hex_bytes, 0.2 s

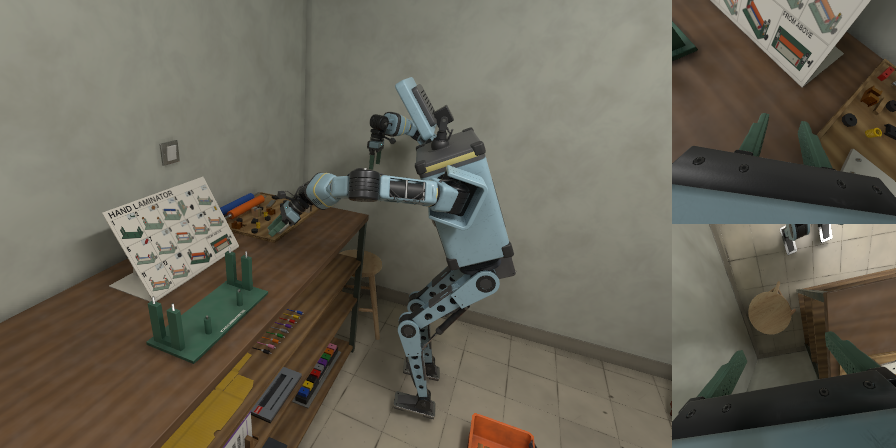R 223 499 1882, -1 100 0, -37 -1 -93, 110. L -214 635 1335, -69 71 -16, -23 0 97, 42. Base. Camera 719, 2 41 91, 100 -5 0

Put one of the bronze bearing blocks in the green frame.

8008008008008008000008008008008008008009E989C996738
